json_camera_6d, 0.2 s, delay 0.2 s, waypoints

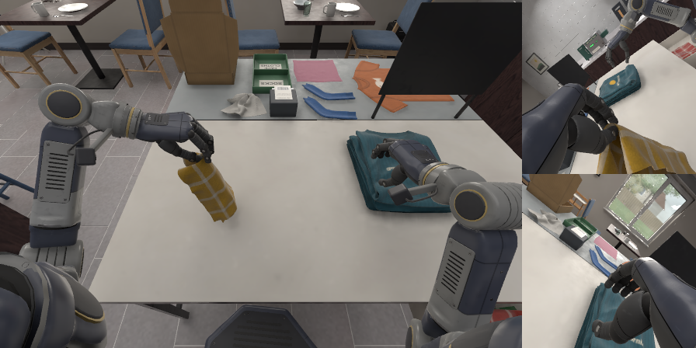R 291 -15 530, -3 24 97, -7 -97 24, 52, tips 15 13 124, 21 80 126, 4 80 125, -13 81 122, -27 83 109. L -132 -35 487, 41 52 75, -90 35 25, 0, tips 16 -44 123, 21 -58 126, 4 -58 125, -12 -52 122, -27 -54 109. Base. Head 5 52. Camera 1430, 0 -61 -79
{"right": {"position": [0.291, -0.015, 0.530], "rotation": [-0.997, 0.062, -0.049, -0.073, -0.968, 0.242], "gripper": 0.052, "thumb": [0.015, 0.013, 0.124], "index": [0.021, 0.080, 0.126], "middle": [0.004, 0.080, 0.125], "ring": [-0.013, 0.081, 0.122], "little": [-0.027, 0.083, 0.109]}, "left": {"position": [-0.132, -0.035, 0.487], "rotation": [0.138, 0.780, -0.610, -0.903, 0.351, 0.246], "gripper": 0.000, "thumb": [0.016, -0.044, 0.123], "index": [0.021, -0.058, 0.126], "middle": [0.004, -0.058, 0.125], "ring": [-0.012, -0.052, 0.122], "little": [-0.027, -0.054, 0.109]}, "base": [0.000, 0.000, 0.000], "head": [0.087, 0.907]}

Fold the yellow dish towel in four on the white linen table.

{"right": {"position": [0.289, -0.015, 0.530], "rotation": [-0.997, 0.063, -0.048, -0.073, -0.967, 0.245], "gripper": 0.051, "thumb": [0.015, 0.013, 0.124], "index": [0.021, 0.081, 0.125], "middle": [0.004, 0.081, 0.125], "ring": [-0.013, 0.082, 0.122], "little": [-0.027, 0.084, 0.109]}, "left": {"position": [-0.134, -0.035, 0.488], "rotation": [0.134, 0.780, -0.612, -0.904, 0.349, 0.246], "gripper": 0.000, "thumb": [0.017, -0.059, 0.116], "index": [0.020, -0.046, 0.121], "middle": [0.005, -0.053, 0.123], "ring": [-0.012, -0.053, 0.122], "little": [-0.027, -0.054, 0.109]}, "base": [-0.012, -0.014, -0.002], "head": [0.086, 0.907]}
